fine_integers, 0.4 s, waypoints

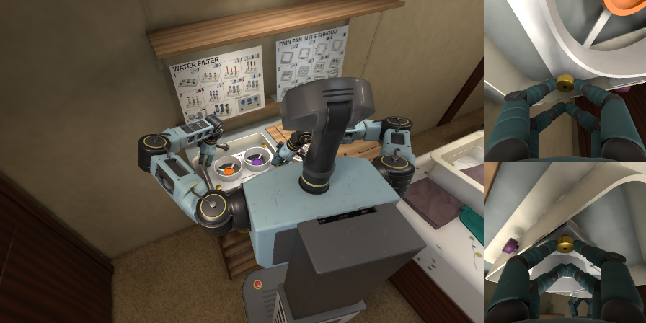R 431 -48 75, 22 39 -90, -87 49 0, 17, tips 19 -17 131, 19 17 131, -19 7 127, -19 -5 127. L 531 272 73, 6 34 -94, -99 17 0, 17, tips 19 16 130, 19 -17 131, -19 -6 127, -19 6 127. Base. Camera -240 205 828, 69 -10 -72, -20 -98 -6
43096,-4751,7454,-13754,23541,3265,1727,1875,-1674,13057,1857,1673,13062,-1857,687,12713,-1857,-474,12667,53101,27186,7300,-18346,21838,3309,1735,1853,1649,13045,1857,-1706,13052,-1857,-579,12664,-1857,582,12662,0,0,0

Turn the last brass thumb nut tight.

43078,-4748,7461,-13735,23551,3274,297,1873,-380,12577,1857,-417,12164,-1857,-190,12349,-1857,387,12245,52825,27113,7677,-20779,20061,3605,2495,1848,2135,13088,1857,-2159,13079,-1857,-1032,12708,-1857,1039,12709,-2,0,-3
